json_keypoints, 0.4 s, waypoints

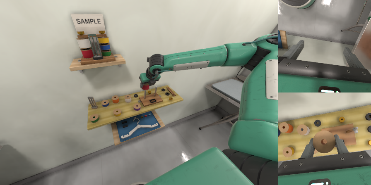R 598 -260 164, 50 1 -87, 0 -100 0, 52. L 365 436 175, 0 0 -100, 0 100 0, 110. Base. Head -21 38. Camera 133 -31 511, 73 -29 -62, -36 -93 0
{"right": {"points": [538.9, -260.8, 268.3, 598.2, -224.1, 164.3, 598.5, -296.2, 163.9]}, "left": {"points": [364.8, 436.5, 295.3, 364.6, 501.4, 175.2, 364.6, 371.4, 175.4]}, "base": [0.0, 0.0, 0.000], "head": [-0.372, 0.668]}

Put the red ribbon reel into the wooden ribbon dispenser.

{"right": {"points": [562.7, -272.7, 266.3, 622.0, -237.4, 162.2, 622.3, -306.7, 161.9]}, "left": {"points": [365.4, 437.0, 294.8, 365.2, 502.0, 174.8, 365.2, 372.0, 174.8]}, "base": [0.0, 0.1, 0.000], "head": [-0.371, 0.667]}
